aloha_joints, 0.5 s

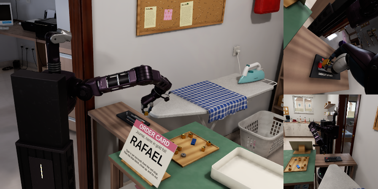R joints -2 112 -31 90 -29 80 30, 295 -435 962, 21 11 -97, -50 87 -1, 9, tips 13 24 104, 14 52 105, 5 38 53, -9 36 47, -18 35 42. Torso joints 649. Base. Camera -1348 -766 1805, 89 20 -40, 23 -97 3
[-0.030, 1.958, -0.546, 1.577, -0.511, 1.401, 0.528, 0.11, 0.013, 0.024, 0.104, 0.014, 0.052, 0.105, 0.005, 0.038, 0.053, -0.009, 0.036, 0.047, -0.018, 0.035, 0.042, 0.649, 0.000, 0.000, 0.000]

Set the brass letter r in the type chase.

[-0.606, 2.076, -0.133, 1.590, -0.490, 1.333, 0.263, 0.00, 0.015, 0.037, 0.101, 0.015, 0.038, 0.101, 0.005, 0.038, 0.053, -0.009, 0.036, 0.046, -0.018, 0.035, 0.042, 0.649, 0.000, 0.000, 0.000]
